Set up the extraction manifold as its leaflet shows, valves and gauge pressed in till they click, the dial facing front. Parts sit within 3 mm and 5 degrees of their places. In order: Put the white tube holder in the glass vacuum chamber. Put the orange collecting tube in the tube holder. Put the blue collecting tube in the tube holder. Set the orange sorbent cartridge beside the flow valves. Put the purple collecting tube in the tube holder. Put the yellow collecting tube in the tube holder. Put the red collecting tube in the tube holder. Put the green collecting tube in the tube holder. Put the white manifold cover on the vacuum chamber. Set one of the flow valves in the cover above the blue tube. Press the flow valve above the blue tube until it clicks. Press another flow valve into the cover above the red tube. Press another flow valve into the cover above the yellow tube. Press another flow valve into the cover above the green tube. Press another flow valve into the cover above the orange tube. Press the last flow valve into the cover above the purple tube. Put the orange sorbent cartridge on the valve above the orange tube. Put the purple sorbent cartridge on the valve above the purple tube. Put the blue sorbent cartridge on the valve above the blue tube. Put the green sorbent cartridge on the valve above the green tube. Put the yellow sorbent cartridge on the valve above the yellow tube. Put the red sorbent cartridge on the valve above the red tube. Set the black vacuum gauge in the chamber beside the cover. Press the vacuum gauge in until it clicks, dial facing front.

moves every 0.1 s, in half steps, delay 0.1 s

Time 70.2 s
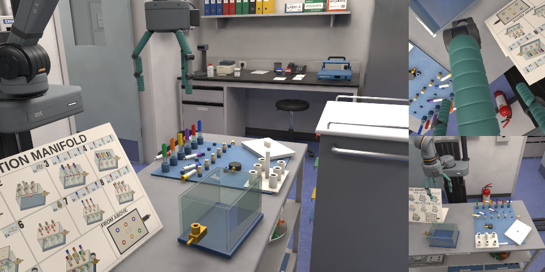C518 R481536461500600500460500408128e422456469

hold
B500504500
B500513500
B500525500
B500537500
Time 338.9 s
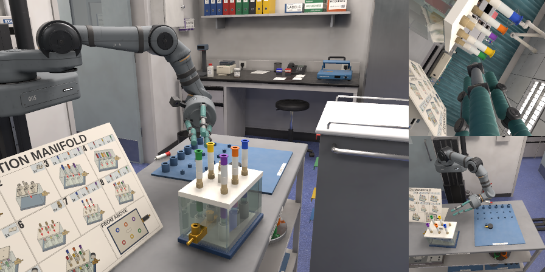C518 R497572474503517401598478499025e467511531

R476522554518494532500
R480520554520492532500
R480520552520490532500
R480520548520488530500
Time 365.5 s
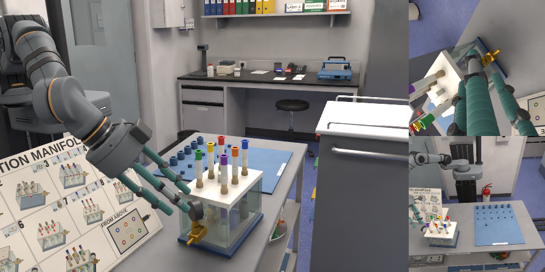C518 R484584411564576514461547421048e407503445

R506496504506528522500
R506496504506528522500
R506496506506528522500
R508498506506528522500
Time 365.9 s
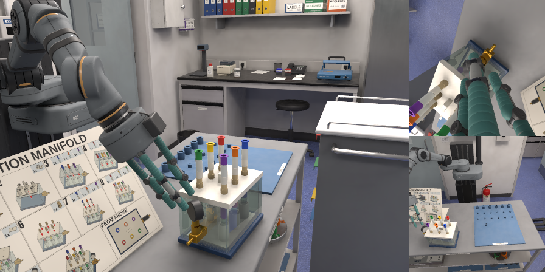C518 R486583412551586504435542436038e413495450

R508498506506528522500
R506500508506528522500
R506498508506530522500
R506498508506530522500
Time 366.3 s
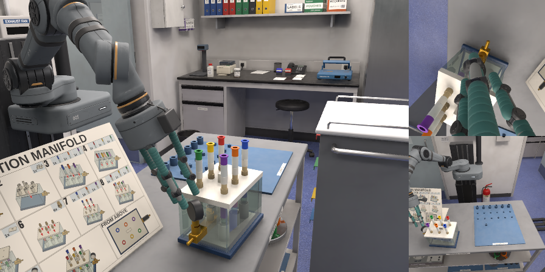C518 R487582414537593499418533454038e421491454

R508498508506528522500
R508498506506528522500
R508498508506530524500
R508496508506530524500
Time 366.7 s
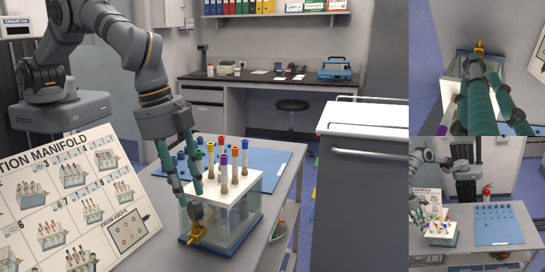C518 R489582415522598497405520475038e431491457

R510496510506528522500
R508498510506528520500
R508498510506524518500
R508496510504518514500
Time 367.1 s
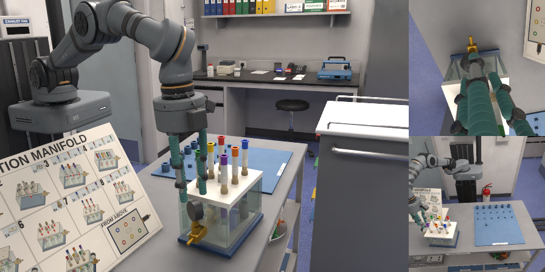C518 R490581417507600498400507494038e443497458

R506498506502510508500
hold
hold
hold
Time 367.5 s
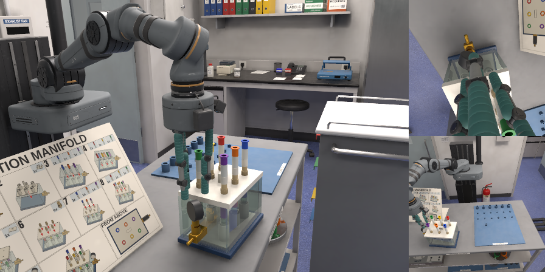C518 R491580418500600500400500503038e448502459

hold
R502524500
R502546498
R500552498
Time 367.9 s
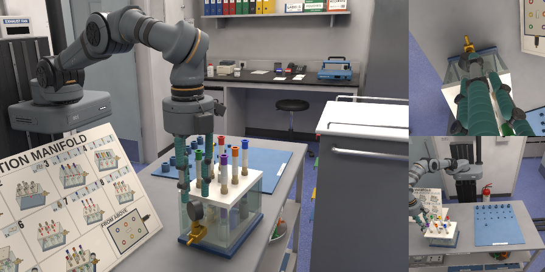C518 R491584418500600500400500503038e448502458

R502544498
R500524500
R500506500
hold
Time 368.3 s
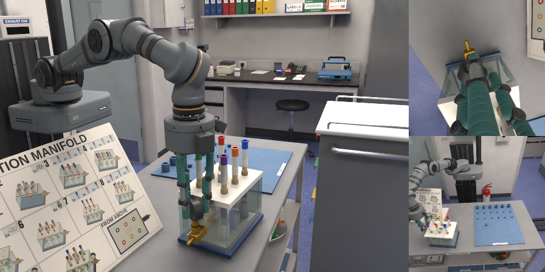C518 R492591418500600500400500503038e449506457

R500500500500498500476
hold
hold
hold
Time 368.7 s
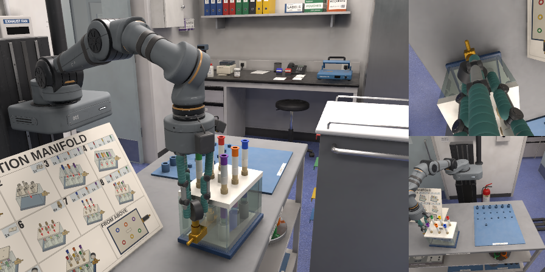C518 R492591418500600500400500502028e449506457

hold
hold
hold
hold
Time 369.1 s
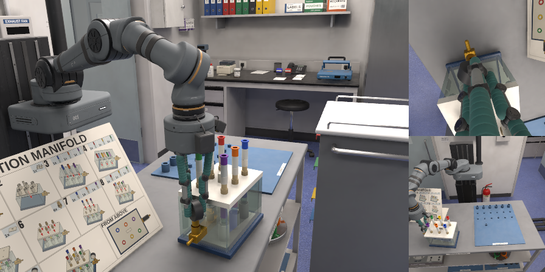C518 R492591418500600500400500502024e449506457

R500472500
R500446500500496500500
R498454500500484500500
R500478500500474502500
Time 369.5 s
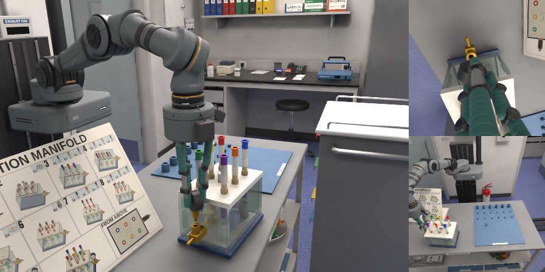C518 R492584418501600500400501499024e449503458

R500492500500470502500
R500494498500468500500
R500492500500468500500
R498492500500470500500
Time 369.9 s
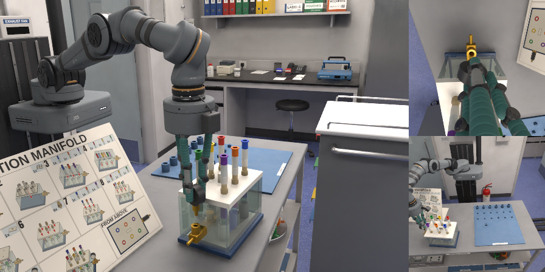C518 R492582418500600500403500476024e449503458

R500494500500470500500
R500494498500468500500
R500494498500468500500
R500494498500468500500
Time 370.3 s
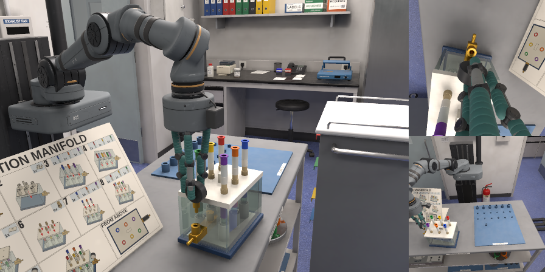C518 R492580418500600500412500453024e449502458

R500494500500468500500
R500494500500466500500
R500494498500466500500
R500494496500466502500
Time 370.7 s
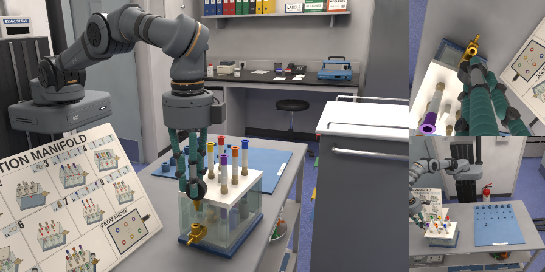C518 R492579417500600500426500432024e449502458

R500494498500466502500
R502496498500466500500
R500496496500466500500
R498498494500466500500
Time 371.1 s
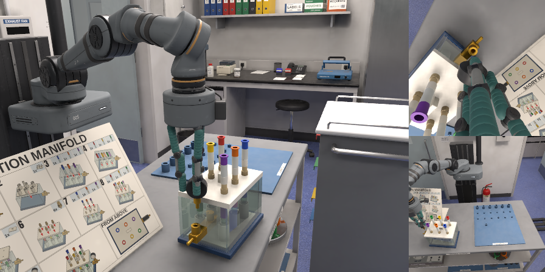C518 R492578417500600500446500416024e450504458

R500500494500464500500
R500502494500464500500
R500504496500464500500
R500504496500462500500
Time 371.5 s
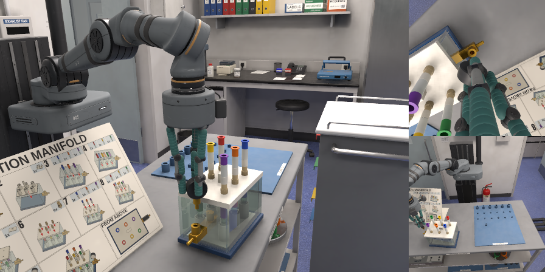C518 R492578416500600500471500404024e450506457

R500504496500462500500
R500506496500464500500
R500508498498464500500
R500508498498462500500
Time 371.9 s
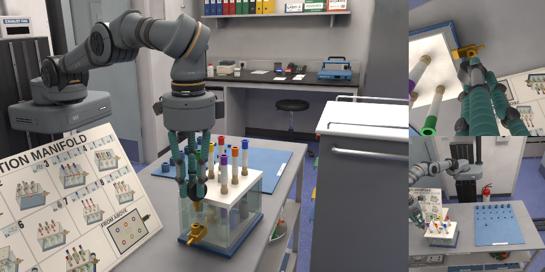C518 R492579415500600500496500400024e450507457

R500506498500462500500
R500506500502464500500
R502508500500464500500
R500510498500464500500
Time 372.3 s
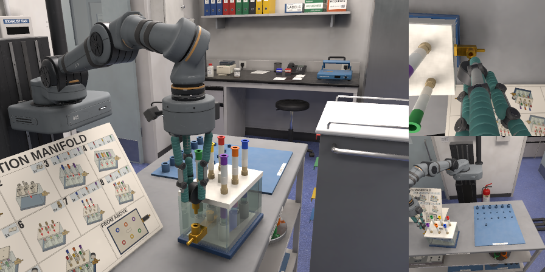C518 R492581414500600500528500404024e450507457

R500512500500470500500
R500514500500478500500
R500510500500488500500
hold
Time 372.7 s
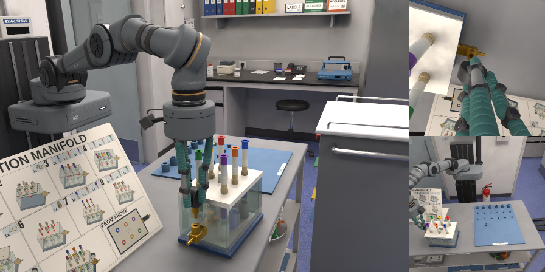C518 R492584415500600500547500412024e450508456

hold
hold
hold
R500506500500498502500
R500512500498498504500
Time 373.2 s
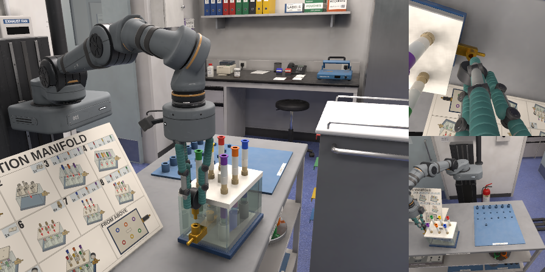C518 R492584414500600500548500412024e450508456

R502518500
R502520502
R500522502
R500522498e496514494
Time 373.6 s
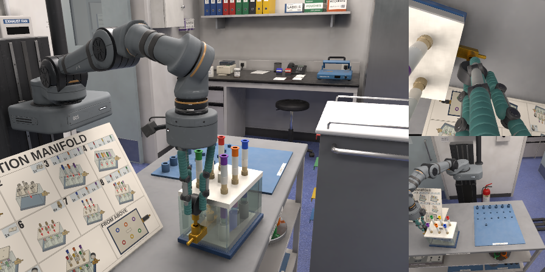C518 R492588415498600499548500413024e451510456

R500516500
hold
hold
hold
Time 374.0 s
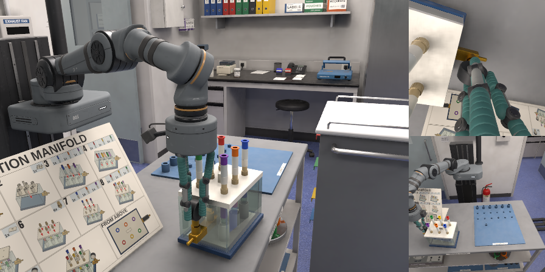C518 R492591414498600499548500412024e451512456

R500506500
R500512500
R500518500
R500524500
R500524500
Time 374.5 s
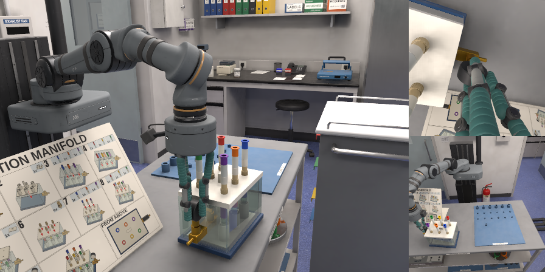C518 R492591414499600499548499412024e450512455

hold
R502508502
R502496502
R502494502
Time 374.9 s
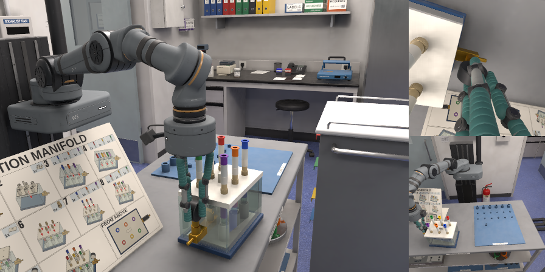C518 R492592414499600499548500412024e450512455

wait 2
R502496502
R502498502
R502500502
R502500502500500500512
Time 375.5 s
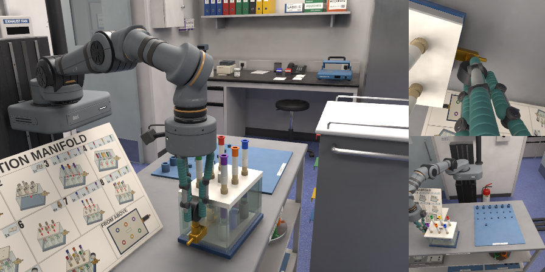C518 R492592414498600499548500412024e450512456

hold
hold
hold
hold
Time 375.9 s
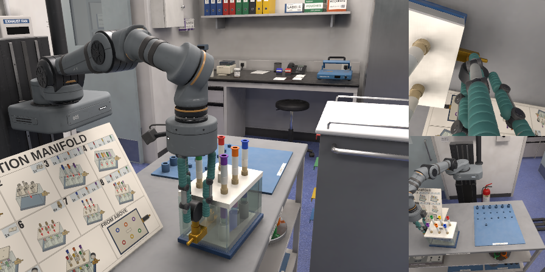C518 R492592415498600499548500412036e451512456

hold
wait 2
R500470500
R500440500
R500430500
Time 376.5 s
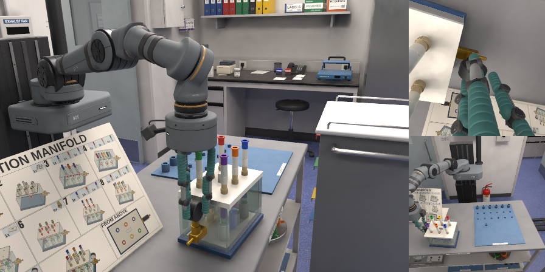C518 R492587414499600499548500412036e451511456

R498440502
R498466502
hold
R498500500
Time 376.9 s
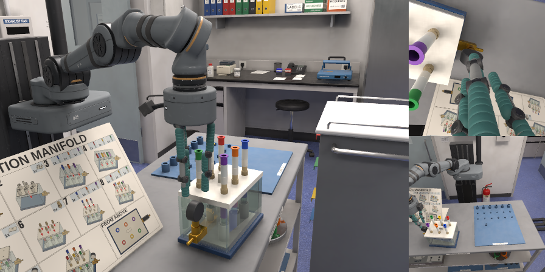C518 R492577415499600499548500412036e452508457

hold
hold
R484482504
R466460508500500502534
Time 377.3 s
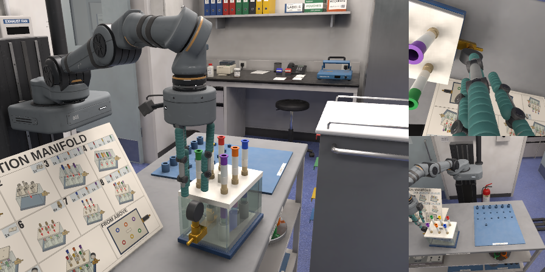C518 R491576415498600499548500412036e452508457

R454444516500500500500
R452438528
R452434538
R454434542
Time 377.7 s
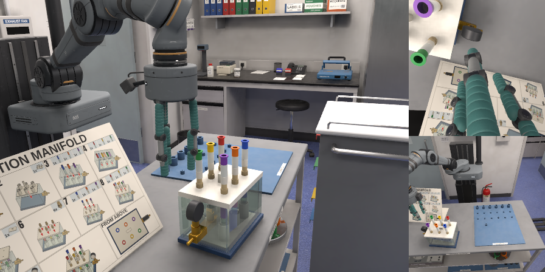C518 R482564419499600498548499412056e442492460

R460444538
R470458528
R484478514e486490504
hold
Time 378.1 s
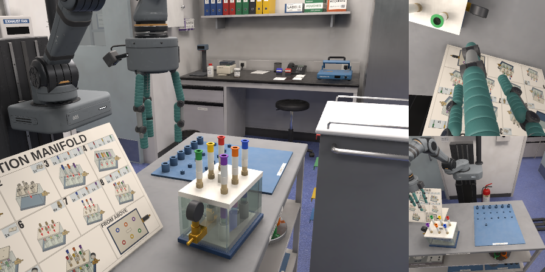C518 R474553426499600498548499412070e433478467

hold
hold
hold
hold
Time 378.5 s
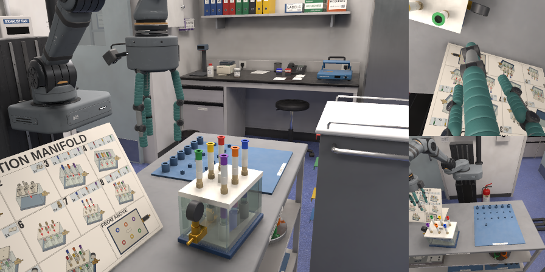C518 R474553426498600499548500412070e432479467

hold
hold
hold
hold
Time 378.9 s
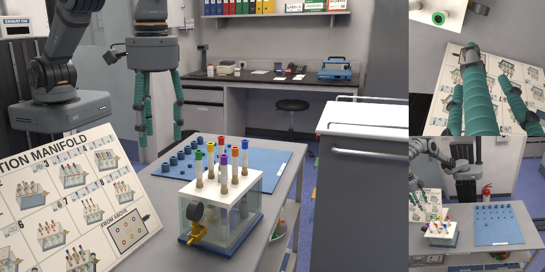C518 R474553426498600499548500412070e432479467

hold
hold
hold
hold
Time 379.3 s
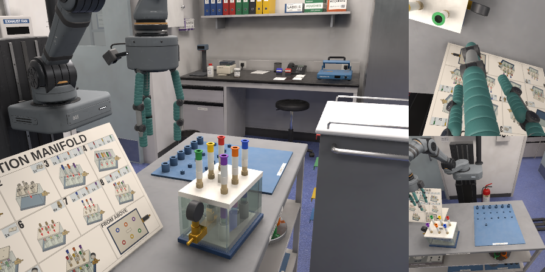C518 R474553426498600499548500412070e432479467

done
